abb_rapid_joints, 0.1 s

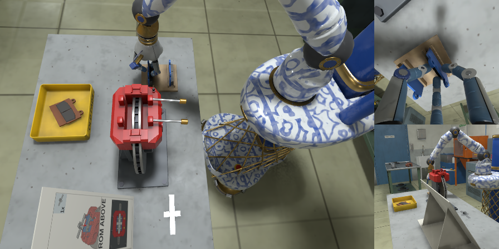R joints 24 45 -7 99 8 37 37, 484 -236 64, 0 0 -100, 31 -95 0, 25, tips 0 -21 147, 17 10 146, -17 10 147. Torso joints 542. Base. Camera 570 286 754, -21 -36 -91, -95 28 11
MoveAbsJ [23.6,45.3,-7.2,98.6,8.1,36.7,36.9], vmax, fine, tool0;
g_MoveTo 24.8;
Set_thumb [0.0,-20.8,146.7];
Set_index [17.2,10.0,146.3];
Set_middle [-17.5,10.5,146.8];
Set_torso [541.8];
Set_base [0.0,0.0,0.0];

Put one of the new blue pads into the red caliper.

g_MoveTo 14.6;
Set_thumb [0.0,-15.9,146.7];
Set_index [13.2,8.1,146.3];
Set_middle [-12.5,7.5,146.8];
